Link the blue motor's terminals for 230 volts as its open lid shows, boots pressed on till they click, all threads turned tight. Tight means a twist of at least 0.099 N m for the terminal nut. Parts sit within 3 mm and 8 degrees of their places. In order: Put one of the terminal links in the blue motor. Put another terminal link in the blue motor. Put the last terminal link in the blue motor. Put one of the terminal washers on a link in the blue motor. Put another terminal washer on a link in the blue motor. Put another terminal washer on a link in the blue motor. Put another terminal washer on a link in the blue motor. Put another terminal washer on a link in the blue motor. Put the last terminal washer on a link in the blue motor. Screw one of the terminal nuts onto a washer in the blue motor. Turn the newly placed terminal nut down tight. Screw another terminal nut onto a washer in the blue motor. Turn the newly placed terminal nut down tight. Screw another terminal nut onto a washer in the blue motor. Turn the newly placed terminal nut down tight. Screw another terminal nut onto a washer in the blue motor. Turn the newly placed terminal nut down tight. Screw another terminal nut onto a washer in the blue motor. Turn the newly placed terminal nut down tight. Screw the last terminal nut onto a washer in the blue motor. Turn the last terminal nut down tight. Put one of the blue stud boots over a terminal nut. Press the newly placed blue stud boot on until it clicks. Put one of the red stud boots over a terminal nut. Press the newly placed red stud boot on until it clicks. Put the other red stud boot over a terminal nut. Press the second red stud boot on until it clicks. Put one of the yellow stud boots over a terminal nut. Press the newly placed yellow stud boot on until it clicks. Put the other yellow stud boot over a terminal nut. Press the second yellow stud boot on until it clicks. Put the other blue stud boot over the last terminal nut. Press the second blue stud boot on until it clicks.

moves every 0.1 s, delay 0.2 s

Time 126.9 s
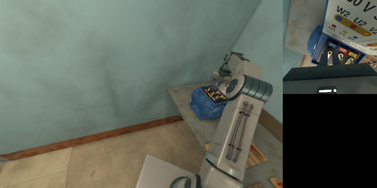C546 R631633398501600501554500416012e591564320

R500501499500563500500
R500501499500563501500
R500501499500563501500
R500501499499563500500
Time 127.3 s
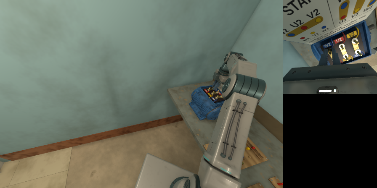C546 R631633398501600501468501405012e588564322

R500501499499563500500
R500502499499563500500
R500502499500563500500
R501502500500563500500
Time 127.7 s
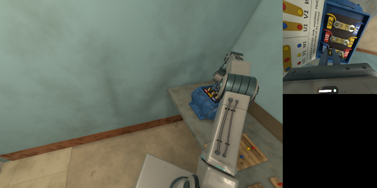C546 R631633398500600501406500466012e584565324

R501502500500562500500
R501501500499543500500
R501501500499520500500
hold
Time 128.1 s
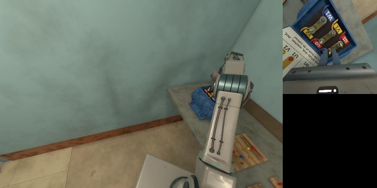C546 R631633398500600501410500543013e581566326

hold
R501501499500500499510
hold
hold
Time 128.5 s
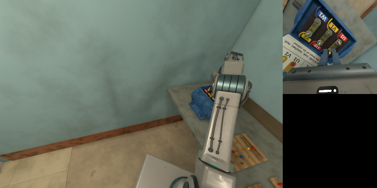C546 R632634397500600500412500547023e581566326

R499500501
hold
hold
hold
